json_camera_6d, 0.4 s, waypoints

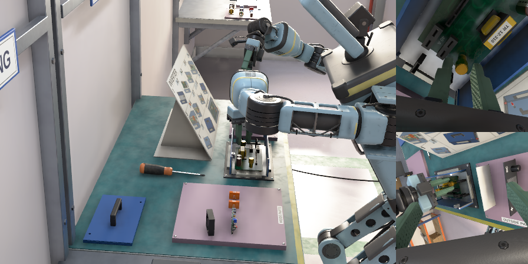R 167 -208 2154, -31 87 -37, 3 40 92, 110. L 151 26 1977, -3 90 43, -93 13 -34, 24. Base. Camera 877, 3 -91 -41
{"right": {"position": [0.167, -0.208, 2.154], "rotation": [-0.950, -0.273, 0.152, 0.031, 0.401, 0.915], "gripper": 0.110}, "left": {"position": [0.151, 0.026, 1.977], "rotation": [0.364, 0.408, -0.837, -0.931, 0.129, -0.342], "gripper": 0.024}, "base": [0.000, 0.000, 0.000]}

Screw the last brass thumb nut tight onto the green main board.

{"right": {"position": [0.167, -0.208, 2.154], "rotation": [-0.950, -0.273, 0.152, 0.031, 0.401, 0.915], "gripper": 0.110}, "left": {"position": [0.153, 0.008, 1.959], "rotation": [0.597, 0.360, -0.717, -0.802, 0.228, -0.552], "gripper": 0.024}, "base": [0.000, 0.000, 0.000]}
